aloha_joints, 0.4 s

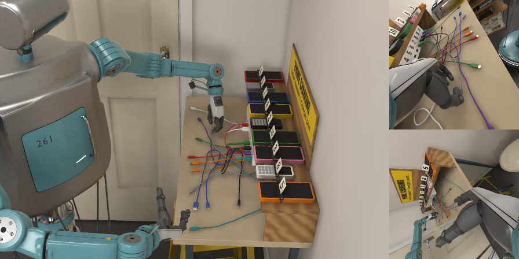R joints 55 7 -64 57 -60 63 -124, 432 124 201, -59 78 21, 35 48 -80, 96, tips 15 -12 123, 21 106 124, 4 106 125. L joints -33 52 47 50 93 -79 -93, 113 680 28, -17 0 -99, -89 44 15, 12, tips 18 -29 106, 17 -69 109, 6 -44 74. Torso joints 416. Base. Camera 1094 -535 1072, -55 62 -56, 75 67 0
[-0.574, 0.915, 0.828, 0.877, 1.618, -1.382, -1.624, 0.13, 0.018, -0.029, 0.106, 0.017, -0.069, 0.109, 0.006, -0.044, 0.074, 0.954, 0.130, -1.118, 0.991, -1.040, 1.092, -2.164, 1.00, 0.015, -0.012, 0.123, 0.021, 0.106, 0.124, 0.004, 0.106, 0.125, 0.416, 0.000, 0.000, 0.000]

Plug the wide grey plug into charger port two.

[-0.551, 0.915, 0.906, 0.779, 1.708, -1.473, -1.740, 0.10, 0.018, -0.030, 0.106, 0.017, -0.065, 0.108, 0.006, -0.044, 0.074, 0.954, 0.129, -1.118, 0.990, -1.039, 1.093, -2.165, 1.00, 0.015, -0.012, 0.123, 0.021, 0.106, 0.124, 0.004, 0.106, 0.125, 0.416, 0.000, 0.000, 0.000]
